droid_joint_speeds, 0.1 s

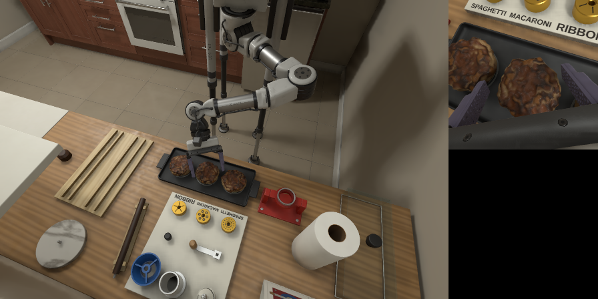R joints -52 92 102 126 136 89 -105, 750 1 53, 58 30 -76, 45 -89 -1, 99. Torso joints 631. Base. Camera 1132 154 786, -55 -13 -83, -23 97 0

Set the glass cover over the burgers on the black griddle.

[-0.45, 0.22, -0.32, 0.00, -0.29, -0.21, 0.44, 0.35, -0.001, 0.000, 0.000, 0.00]
